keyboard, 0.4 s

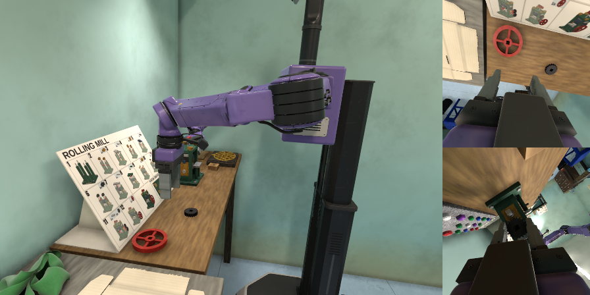R -122 351 1219, 5 47 -88, 92 -37 -14, 42. L -129 297 656, 0 100 -1, 15 1 99, 65. Base. Camera 452, 1 25 97, 100 -4 0

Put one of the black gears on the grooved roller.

R> a2 r4 s8 j1 x12
